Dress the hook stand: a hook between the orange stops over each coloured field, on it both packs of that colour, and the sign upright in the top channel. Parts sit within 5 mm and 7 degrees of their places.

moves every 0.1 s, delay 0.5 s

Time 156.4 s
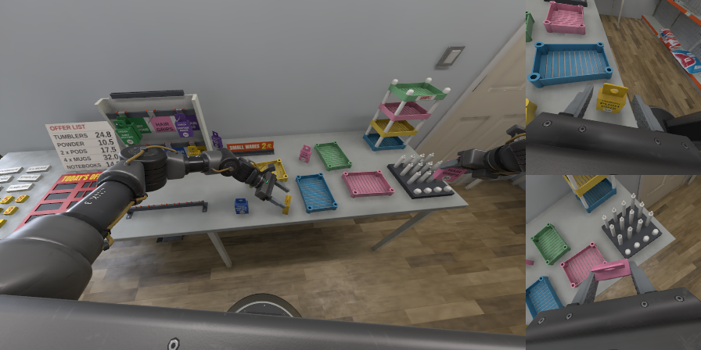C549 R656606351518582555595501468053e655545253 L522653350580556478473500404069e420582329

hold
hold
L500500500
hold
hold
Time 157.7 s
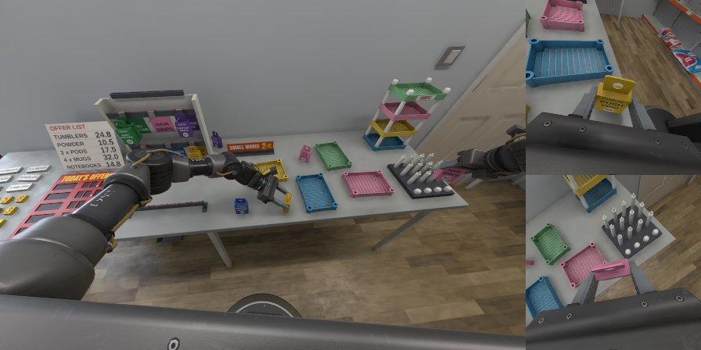C549 R656607351518582555595501468053e655545253 L524654350580556478473500404053e423585329

L447500522500471499500
L446501522500471500500
L446502521500471500500
L445501523500471500500
L445501522500471500500
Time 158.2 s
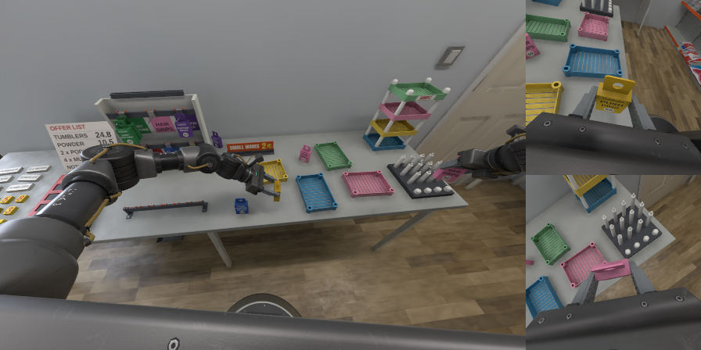C549 R656607351518582555595501468053e655545253 L510640356583556500500500400053e403579327

L444501522500471500500
L443501521500471500500
L444501521500471500500e479500481
L443501520500471500500e483500483
L443501520501471500500e486499486
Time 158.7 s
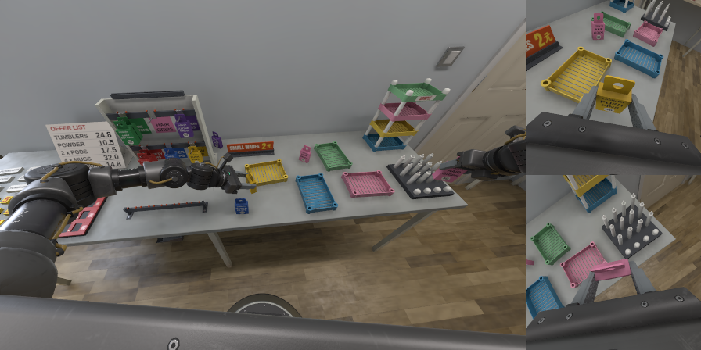C549 R656607351518582555595501468053e655545254 L483641367573556540548500412053e380582314

L441501520501470500500
L442501519500470500500
L441501519500470500500
L443501520500472500500
L447501524500474500500
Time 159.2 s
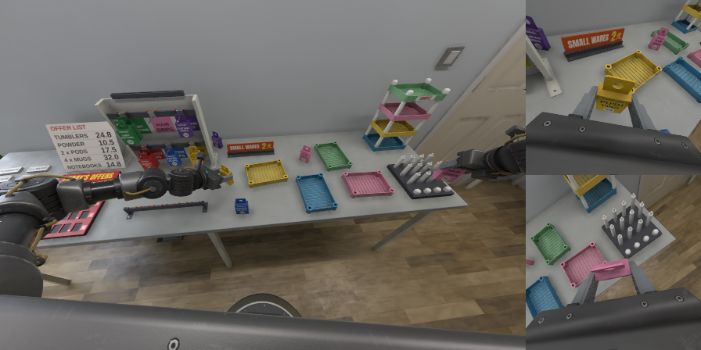C549 R656607352518582555595501468053e655545254 L455641377545556569584500446053e368583303

L455500528500478500500
L470500527500486500500
L484500522500493501500
L495499514
L499499507500499500500
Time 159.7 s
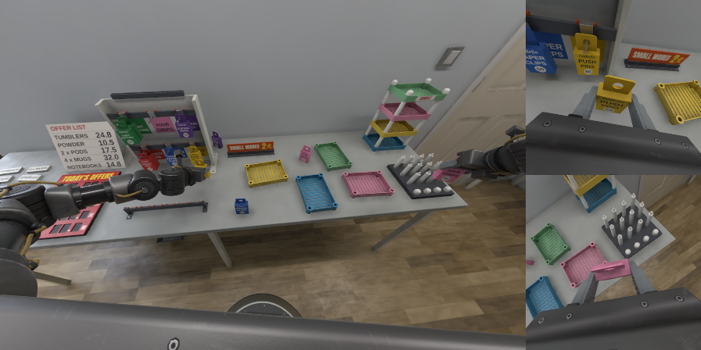C549 R656607352518582555595501468053e655545254 L426642387506556583600500492053e364583298

L500499503
hold
hold
L500501505501500501500
L500502509
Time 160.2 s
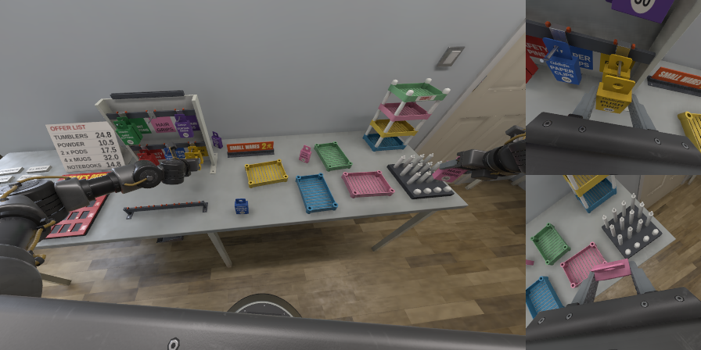C549 R656607351518582555595501468053e655545253 L415642397491556582599500510053e367584301

L499503512
L499504511
L499505510
L499505509
L499504507
L499502505
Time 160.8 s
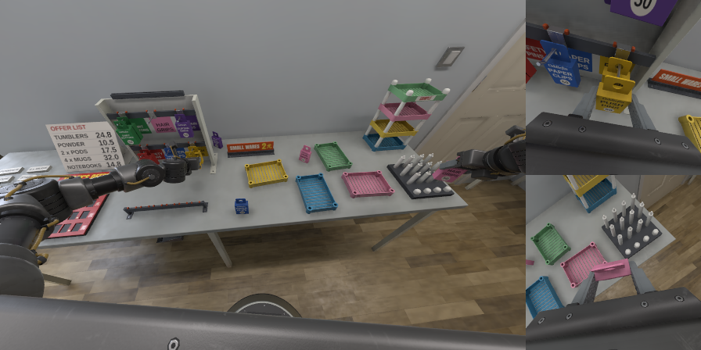C549 R656607352518582555595501468053e655545254 L415643400491555583599500511053e369584303

L500501502
hold
hold
L500500500500499500513
hold
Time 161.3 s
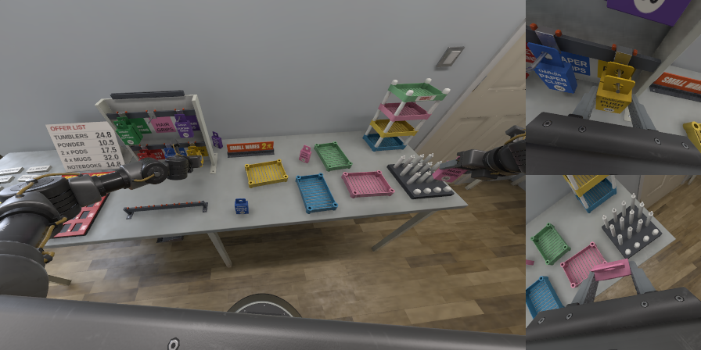C549 R656607351518582555595501468053e655545254 L415645405491555583599501511053e372585305

L500500500500500500500
hold
L500500498
L501498490
L503497479
L508495464500501500500
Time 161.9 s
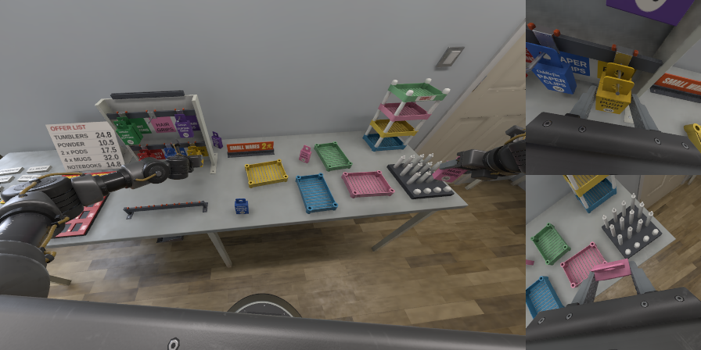C549 R656607352518582555595501468053e655545254 L415645406490555583599501511065e373586306

L514495453499501500500
L524495453496501500500e492499492
L534496458494501500503
L537496467493501499500
L535498472493501499500
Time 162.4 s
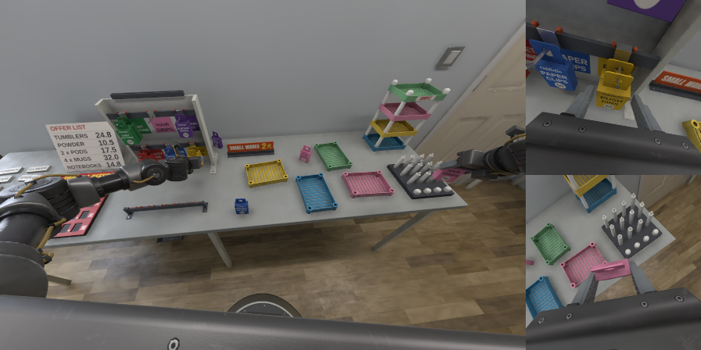C549 R656607351518582555595501468053e655545253 L415645402491555583599501511066e371585304

L532497475494501500500
L530498477495501500500
L526498480495501500500
L525499483495501499500e536498529
L523499486496501499500e532460544
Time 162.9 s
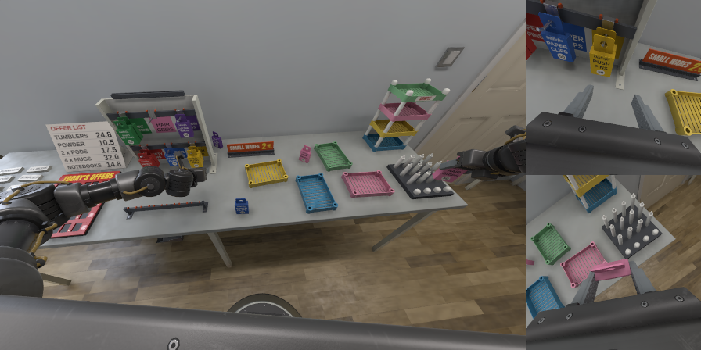C549 R656607352518582555595501468053e655545254 L428642381493561579600501509069e368587301

L517498489497500500500e529433551
L512499489496499501500e531436544
L513499487496499501500e539442538
L521498482495500500500e551443535
L528497477494500500500e565444532
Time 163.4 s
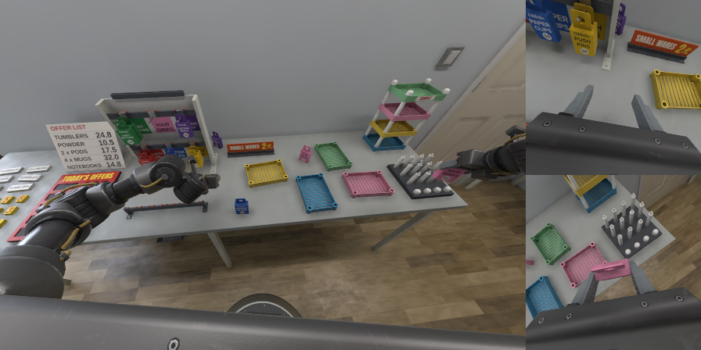C549 R656607352518582555595501468053e655545254 L442641370496567574600500506069e383596308

L535496473492500501500e574449526
L540497469492501501500e578458516
L545499465491501500500e582461509
L541503466492501500500e575468501
L530506475494501500500e556478497
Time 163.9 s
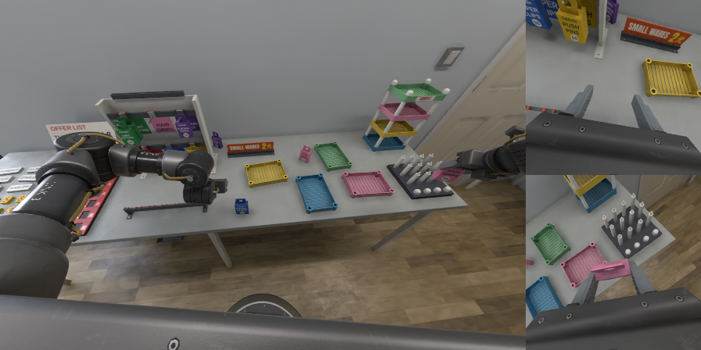C549 R656607351518582555595500468053e655545254 L451641363496571570600500506069e400567328

L517509485496500500500e534489496
L507508494497500500500e516496498
L502506498e507498499
Le502499500
hold
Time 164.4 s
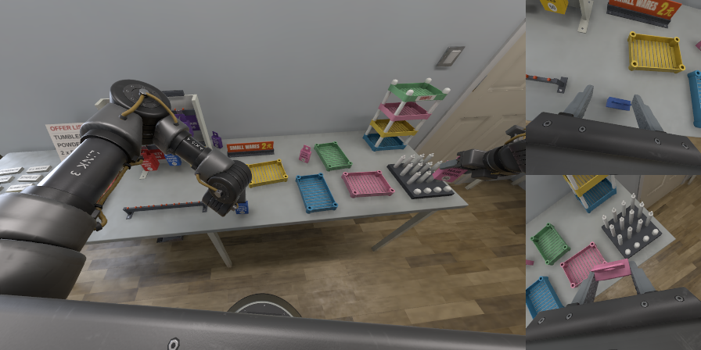C549 R656607352518582555595501468053e655545254 L470640348497579561600500504069e436546335

hold
hold
hold
hold
L500508503
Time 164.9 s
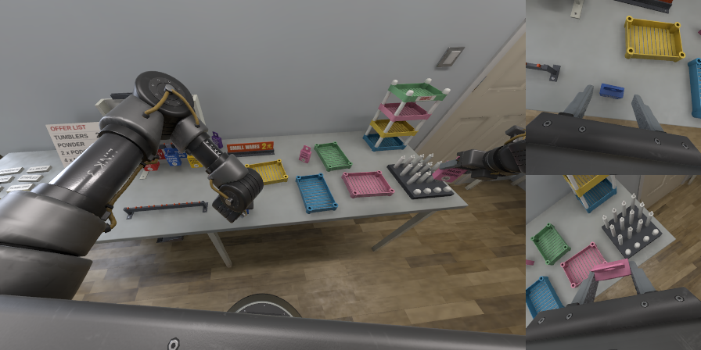C549 R656607351518582555595501468053e655545253 L475644344497582558600501504069e446544334

L500517506
L499529508
L499534509500499500500
L499531507
L500522505
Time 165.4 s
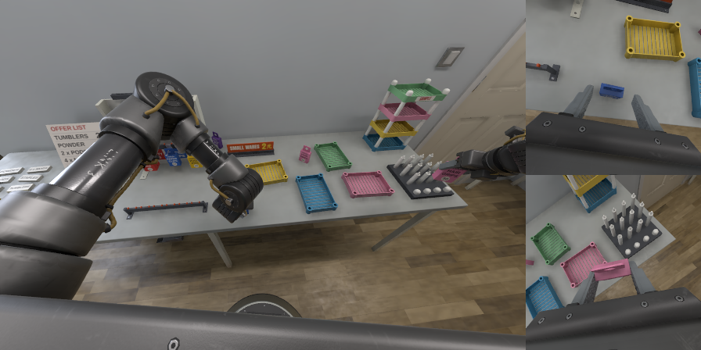C549 R656607351518582555595501468053e655546253 L475644344498582558600501504069e446544334

L500512502e489517501
L500506501501500499482e489515500
L499503500
hold
hold
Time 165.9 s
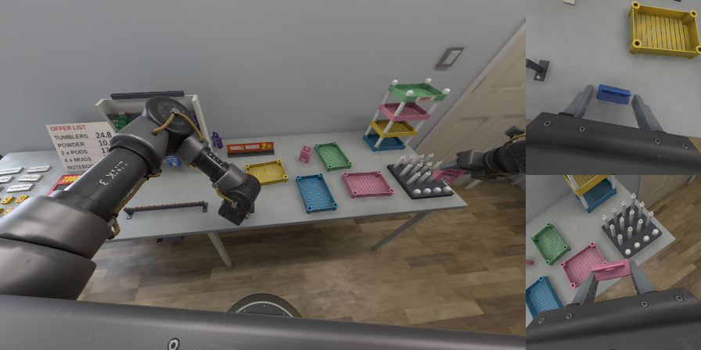C549 R656607351518582555595501468053e655546253 L475658347497582557600501505069e443555335

hold
hold
hold
L499489500
L499477501
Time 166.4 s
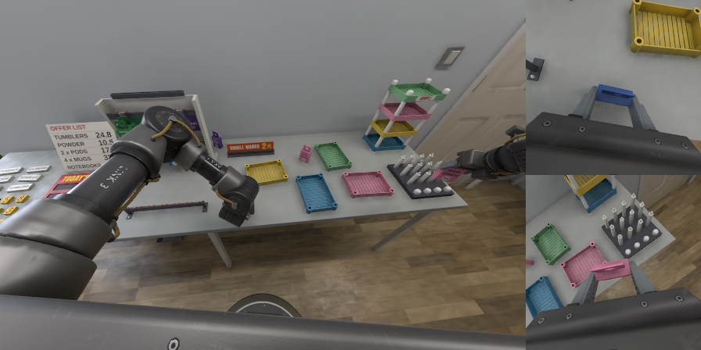C549 R656607351518582555595501468053e655545253 L475660348497581558600500505053e440561335

L496463503
L489457505
L474463511
L459477518500499500500
L446490524500498500500
L439498527e413504485
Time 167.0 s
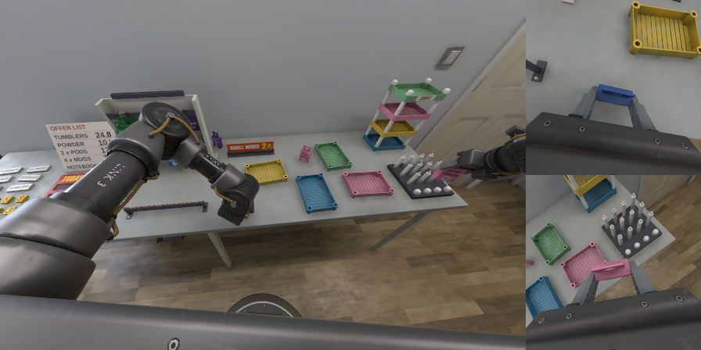C549 R656607351518582555595501468053e655545253 L475656348498581558600500504053e440557335

L435501529501498500500e409511476
L434502529e414509469
L435501528500499500500
L436500528500499500500e432509462
L436500529e440512461
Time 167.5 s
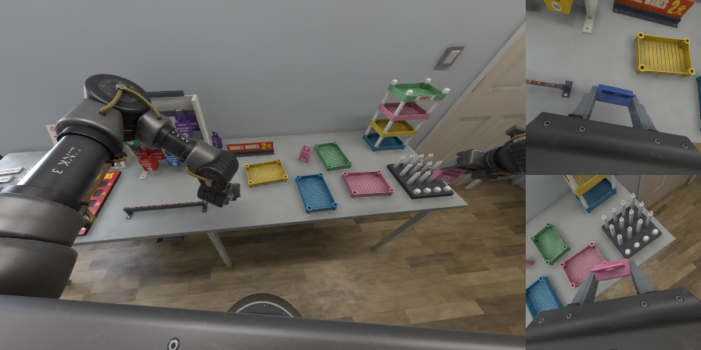C549 R656607352518582555595501468053e654545254 L460641355497581558600500506053e420545335

L436501528501499500500e453508464
L436502528501499500500
L438501529500499500500
L443501533500499500500
L451500537
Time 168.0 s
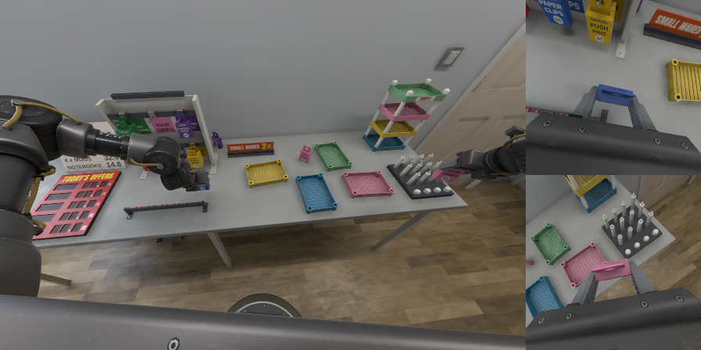C549 R656607352518582555595501468053e655546254 L429642369495581558600500509053e380549320

L468500532
L483500525
L495499515
L498499508500499501500
hold
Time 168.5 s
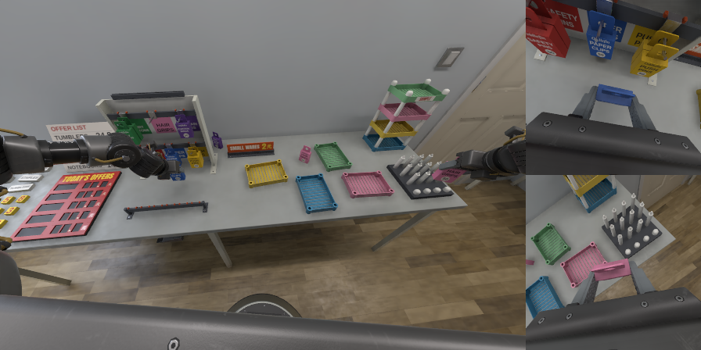C549 R656607352518582555595501468053e655546254 L398643384494581558599500511053e364552306

L500500501
hold
hold
hold
L500501504
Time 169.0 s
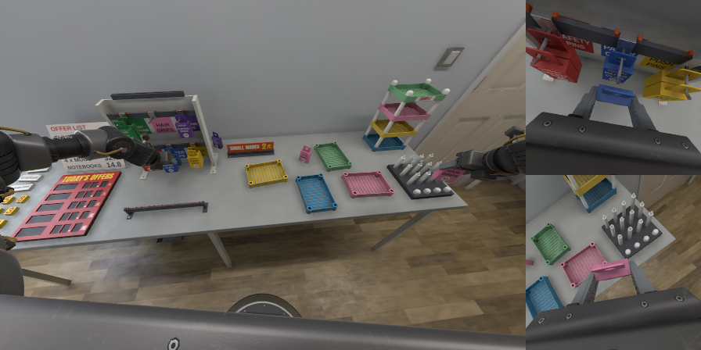C549 R656607351518582555595501468053e655546253 L388643395494581558599500511053e366553308

L499502509500501499500
L498504512
L498505512
L499505511
L499504509e508501507
L499503507
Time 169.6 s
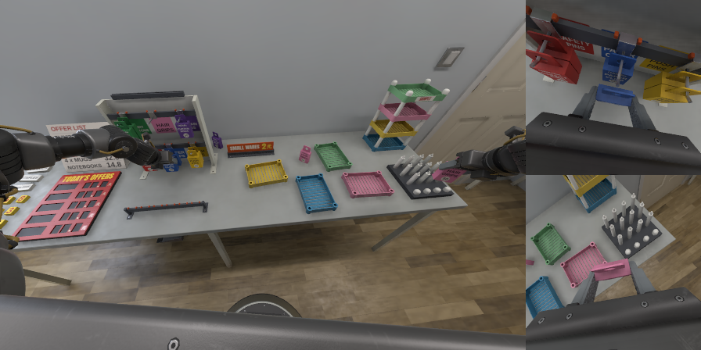C549 R656607352518582555595501468053e655546254 L388644396493581558599500511053e366554309

L500503505
hold
hold
hold
L499499500500500500513
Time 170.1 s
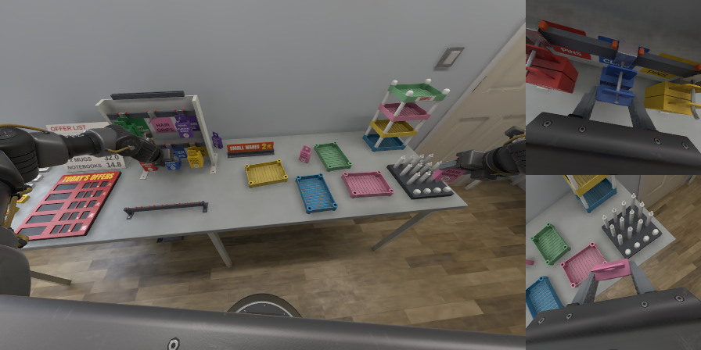C549 R656607351518582555595501468053e655546253 L387646401494581558599500511053e370556312

hold
L500500500
hold
L500500498
L502498488
L504496475
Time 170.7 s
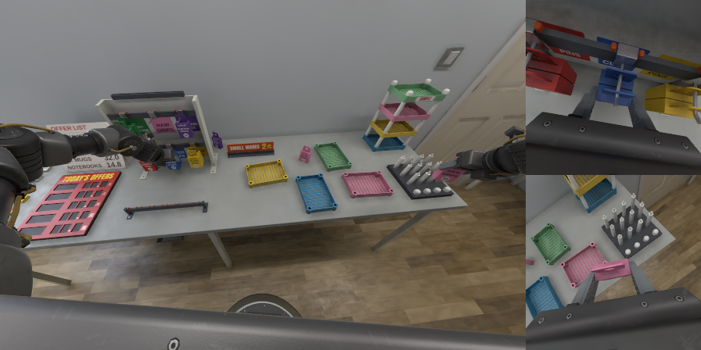C549 R656607352518582555595501468053e655546254 L387647402494581558599500511055e371556313

L505492458
L506486446500498500500
L506477440500496500500e470483468
L507470444500494500500
L505473455499494500500
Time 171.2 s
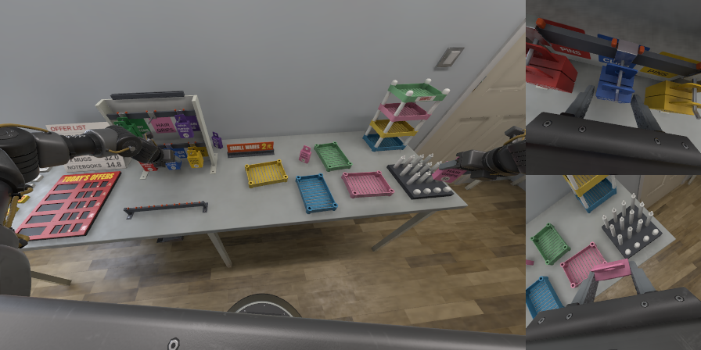C549 R656608351518582555595501468053e655546253 L388646399494581558599500511066e370556312

L504480470499496500500
L502489483
L500495492499499500500
L499499497499499500500
L500500499
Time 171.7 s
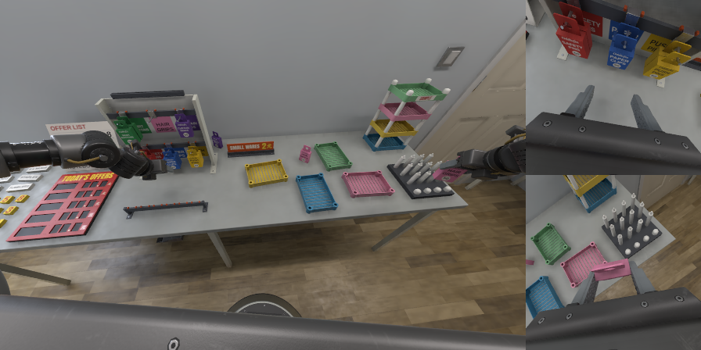C549 R656607352518582555595501468053e655545254 L391636374491581558599500516066e357548299

hold
hold
hold
B497500504
B489500516
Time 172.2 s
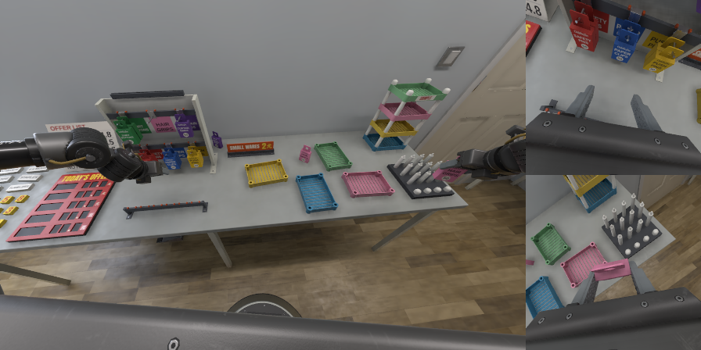C549 R656607352518582555595501468053e655545254 L391632367489582557598500520066e354546294

B478499534
R498497498 L497498496 B468499550
R496495497 B461498559
R497497498 B457498564
L500499498 B457498566
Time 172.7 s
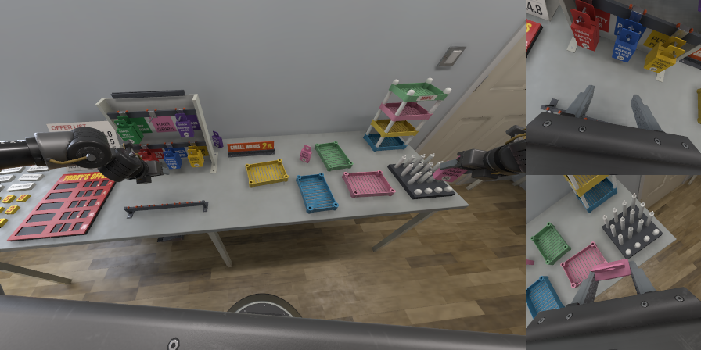C549 R656607351518582555595501468053e655545253 L392632367489582556598500520066e355545295

B461498559
B467498551
L501501502 B477499536
R501500501 L501501502 B489500517
R502502501 L502501504 B501500506
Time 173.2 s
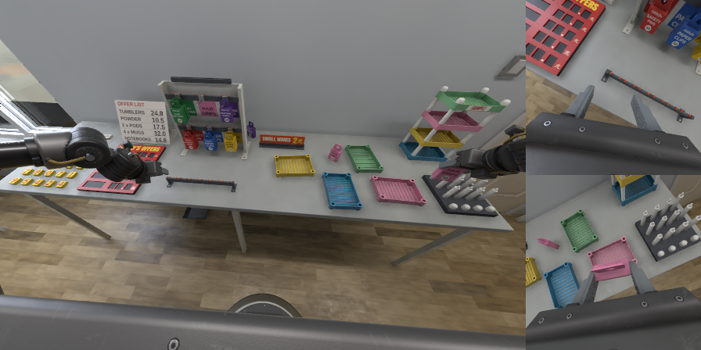C549 R656606352518582555595501468053e656545253 L391632367489582557598500520066e357545300

R504503502 L504501505 B513500509
B526500519
R499501503 L499502502 B538501528
R496500504 B547502535
L497503501 B555502539
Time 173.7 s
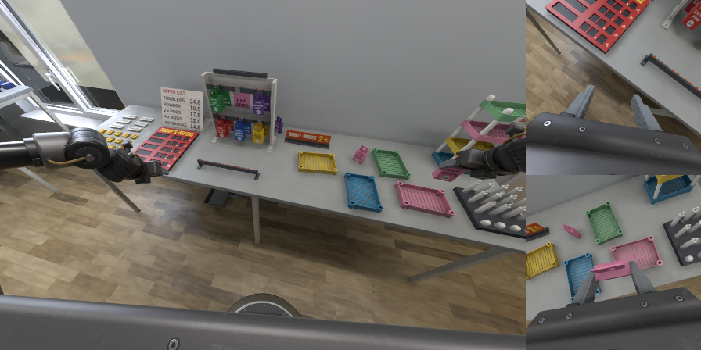C549 R656606352518581555595500468053e655545255 L392631368489581557598499519066e355546295

R499500503 B561502541
B565503543
B566503545
B566503544
R498499500 B563502540
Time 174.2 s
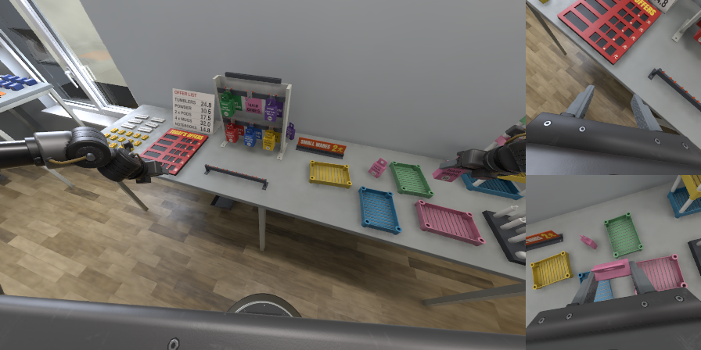C549 R656606352518582555595501468053e655545249 L391631368489582557598500520066e355546294

B557502537
B550502533
L500498498 B539501527
R500498496 B529501518
R501498495 L501498498 B517501511
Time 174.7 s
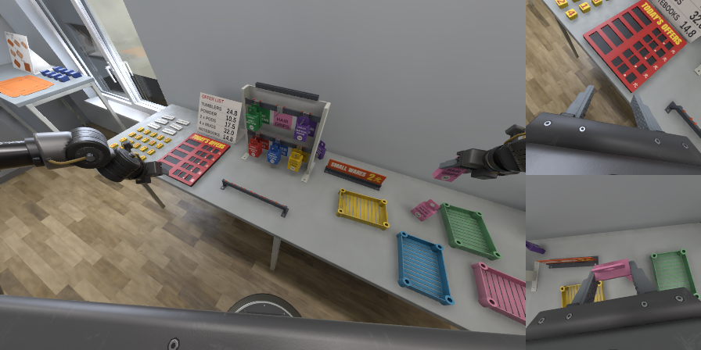C549 R656607352518582555595501468053e655545248 L391632367489582556598500520066e355546293

hold
hold
hold
hold
hold
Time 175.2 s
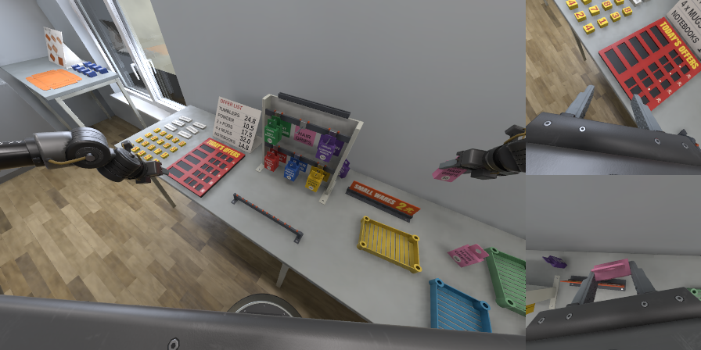C549 R656607351518582554595500468053e655545251 L391632367489582556598500520066e355545293

hold
hold
hold
R491504502501499500500
R478509507502498500500
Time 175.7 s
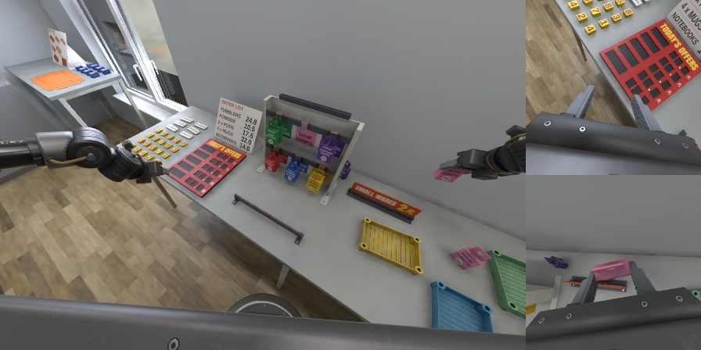C549 R656607352518582555595501468053e655545254 L392631368489582557598500520066e354546295

R459517513503497501500
R444523515504496502500
R436526512504495503500
R433526507504495504500
R431524504504494505500e492506525
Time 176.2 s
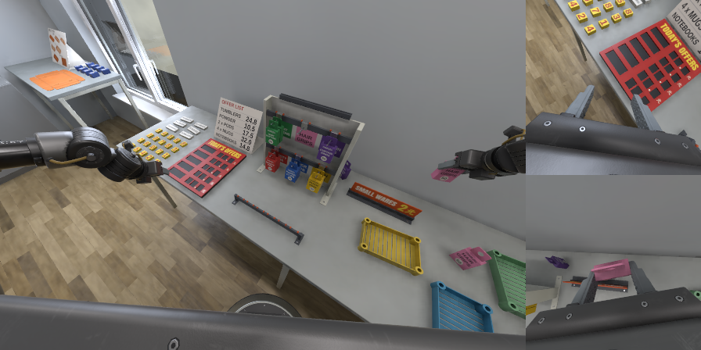C549 R654608352517581556595501469053e655546254 L392631368489582557598500520066e354546295

R429522502503494506500e489506528
R428516501501494506500e486502535
R426511499498495506500
R426504497494496505500
R427499494491497505500
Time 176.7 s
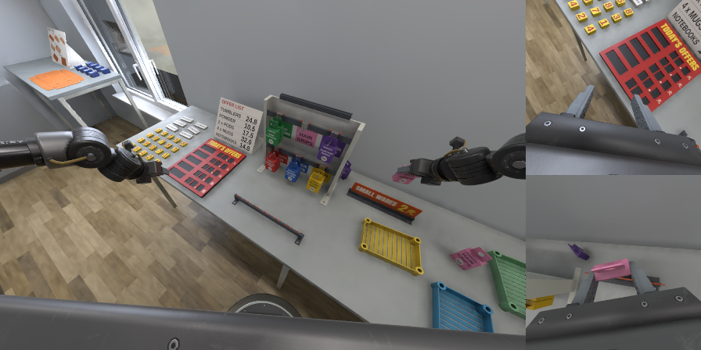C549 R626619358510578562597507476053e652549263 L392632367489582557598500520066e355546294

R429492492490500503500
R430487492490502503500e447474559
R431482498491505504500
R432480505492507505500
R434480514493509504500
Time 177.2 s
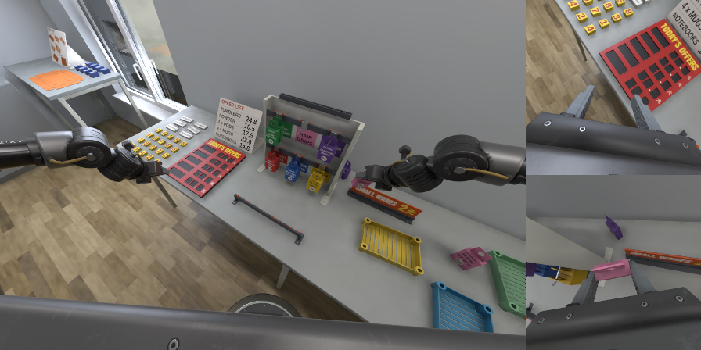C549 R590625357497580559597515484053e644549282 L392631367489582557598500520066e354545294

R437480521495511500500e423471539
R440479526497513494500e402453533
R446476529500515488500e386444521
R452472529504516484500e380450507
R460471526508516483500e389468496
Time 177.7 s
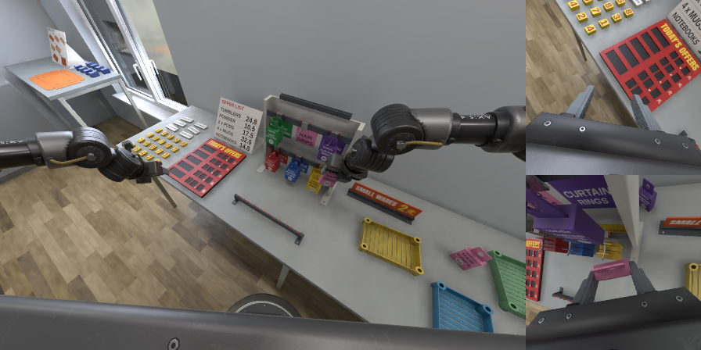C549 R556618356495588547595519475053e619539308 L392632367489582557598500520066e355546295

R476477523508512487500e423486493
R492486520505508493500
R504494514
R506499508501501499500
R503500503
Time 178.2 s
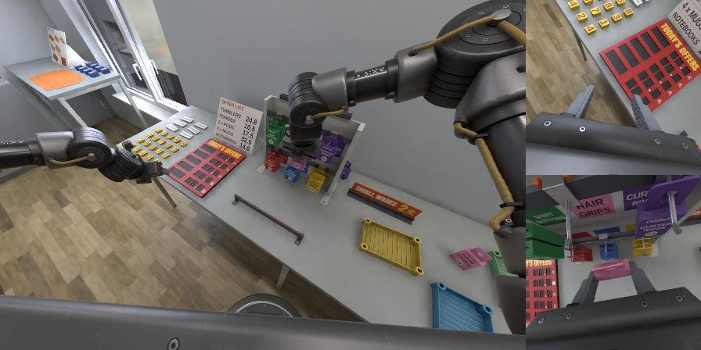C549 R529607370520587545588505452053e571519322 L392632367489582556598500520066e355546294

hold
R499499500
hold
hold
hold
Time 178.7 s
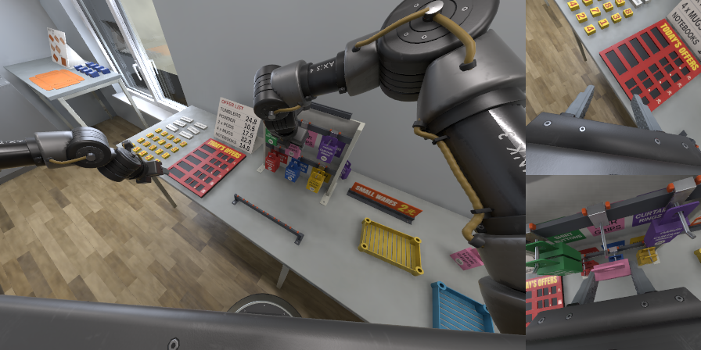C549 R526602377532582548583500444053e549515320 L391631367489582556598500520066e354545294

hold
R503500504
R506501508
R509503512
R510504512
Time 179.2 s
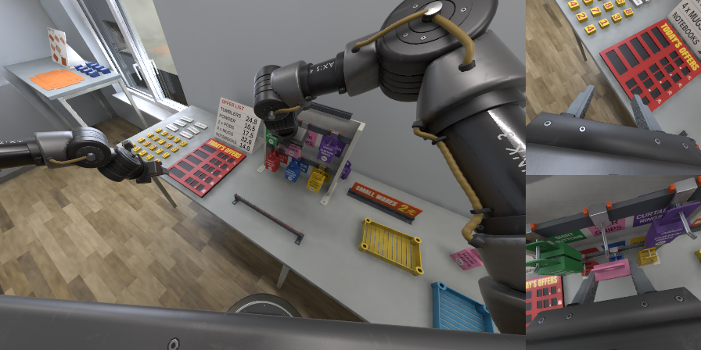C549 R526602377532582548583500444053e550516320 L392631367489582557598500520066e354545294

R510504513
R510503515
R511503516
R511503516
R508503512
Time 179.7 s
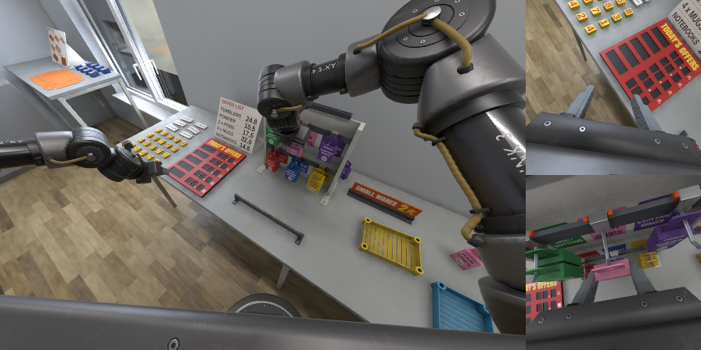C549 R528602381533582548583500444053e551517321 L392631367489582557598500520066e355545294

R505502507
hold
hold
hold
R501500500500500501513
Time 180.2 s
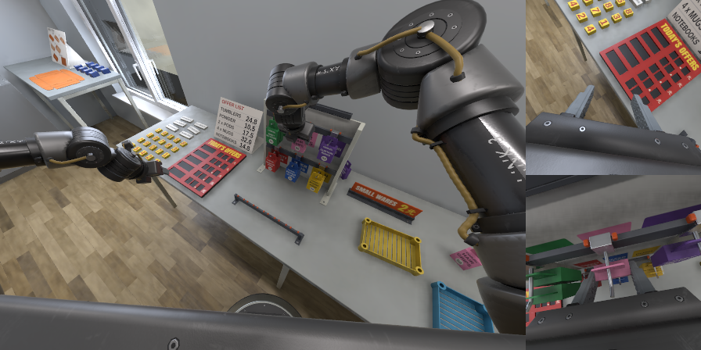C549 R533604388532582548583500444053e553520322 L392631367489582557598500520066e355545294

hold
hold
hold
hold
hold
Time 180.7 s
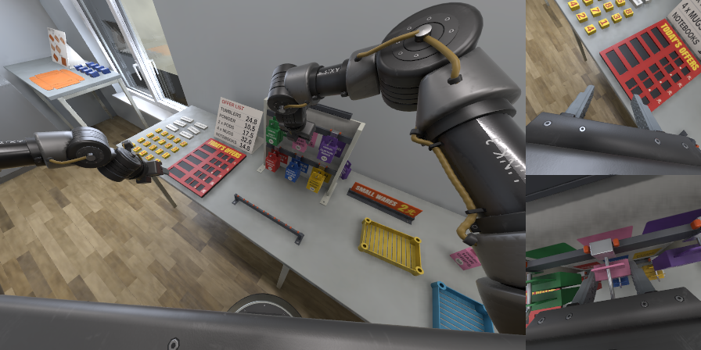C549 R534605389532582548583500444053e554521322 L392631367489582557598500520066e355545294

R497499496
R492498488
R487498479500499500500
R486499473499498500500
R493504472498494502500
R505511473497489504500e533490498
